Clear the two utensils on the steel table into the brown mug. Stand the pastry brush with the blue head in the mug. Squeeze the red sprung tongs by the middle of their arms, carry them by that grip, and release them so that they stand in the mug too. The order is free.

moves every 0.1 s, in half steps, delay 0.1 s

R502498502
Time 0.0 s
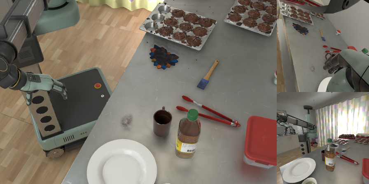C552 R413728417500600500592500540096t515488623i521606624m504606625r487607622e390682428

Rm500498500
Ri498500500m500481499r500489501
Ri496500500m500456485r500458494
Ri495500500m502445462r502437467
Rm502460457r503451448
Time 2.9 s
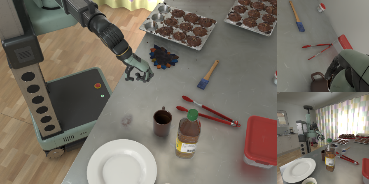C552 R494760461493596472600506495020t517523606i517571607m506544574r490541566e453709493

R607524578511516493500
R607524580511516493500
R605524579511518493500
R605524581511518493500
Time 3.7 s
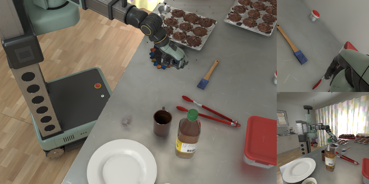C552 R532770490495599486596501473020t517523606i517571607m506544574r490541566e485717514

R605530579510522495500
R605534577510522495500
R603538573511522493500
R600540567511520493500
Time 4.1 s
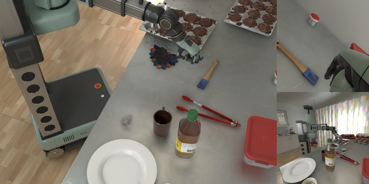C552 R551775504496600493592501460020t517523606i517571607m506544574r490541566e501722525

R588540560511518493500
R575536549508516495500
R550524533506510496500
R527512518
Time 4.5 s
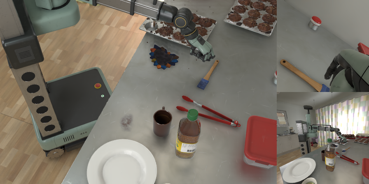C552 R566782514499600499586500450020t517523606i517571607m506544574r490541566e516728534

R508504507502502498500
hold
R500498502
hold
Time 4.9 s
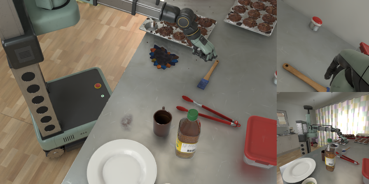C552 R568784516500600500586500448020t517523606i517571607m506544574r490541566e519730535

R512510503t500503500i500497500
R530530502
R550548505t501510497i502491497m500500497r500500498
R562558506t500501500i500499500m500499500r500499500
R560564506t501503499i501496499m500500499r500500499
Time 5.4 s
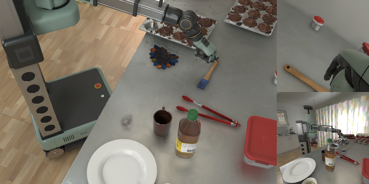C552 R572788516500600500586500448014t517527606i517567606m506544573r490541566e523734535

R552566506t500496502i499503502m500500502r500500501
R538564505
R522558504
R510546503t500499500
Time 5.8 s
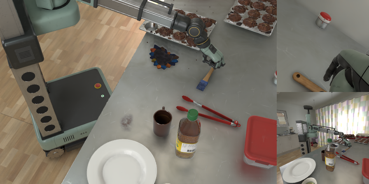C552 R582800517500600500586500448014t517526606i517567607m506543574r490540566e533744536

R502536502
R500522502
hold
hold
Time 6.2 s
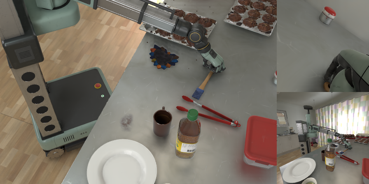C552 R583806517500600500586500448015t517526606i517568607m506543574r490540566e534750536

R500490500
R498474496
R491460481
R481458463
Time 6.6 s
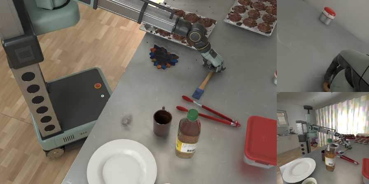C552 R583805517500600500586500448015t517526606i517568608m506543574r490540566e534749536

R470470442500502500500
R465490431
R470516440
R479534460
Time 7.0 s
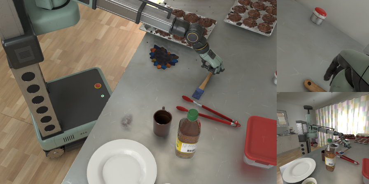C552 R578800508500600500585500448015t517526606i517568608m506543574r490540566e530744528

R489540481
R497534492
R500520498
hold
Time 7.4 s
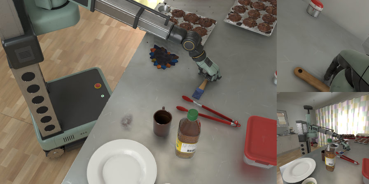C552 R576805503500600500585500448015t517526606i517568608m506543574r490540566e527749524

hold
R500502502t500503501i500497501
Rt500505500i500496501
Ri500496501
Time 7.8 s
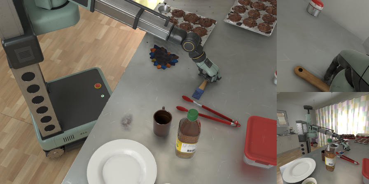C552 R576806503500600500585500448013t517527606i517567607m506543574r490540566e527750524

Ri500495501
Rt500502500
Ri500495500
R500502502t500502500i500495500
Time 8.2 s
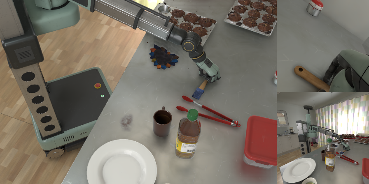C552 R576806503500600500585500448006t517531606i518561608m506543574r490540566e527750524

Rt500499500i500499500
Rt501503498i501497498m500500498r500500499
Rt501507497i501494497m500500497r500500497
Rt501508497i501493497m500500497
R500500502t501508497i501492497m500500497r500500497
R500494502m500500497r500500497
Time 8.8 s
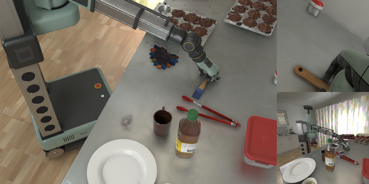C552 R576806503500600500585500448004t518533606i518560607m506543572r490541563e527750524

R500486502m500500497
R500472502m500500497r500500497
R500458500
R500442498m500500497r500501497
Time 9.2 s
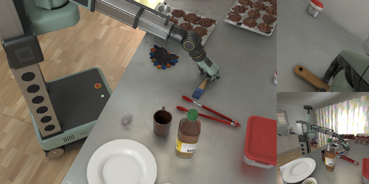C552 R576805503500600500585500448003t518533606i518559607m506544568r490541560e527748524

R496432496502502496500
R487424485507508488500m500500497r500501498
R478416470513512481500
R465414450520518471500
